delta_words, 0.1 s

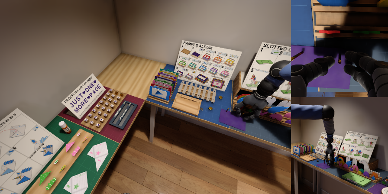R 628 765 514, 0 100 -1, 89 0 -45, 19, tips 0 -22 176, 15 20 178, -15 20 178. Base. Camera 1585, 0 75 66, 100 1 0

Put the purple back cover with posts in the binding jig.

R down 13 tipaway 0 open 1t500500500i500500500m500500500 B500500500
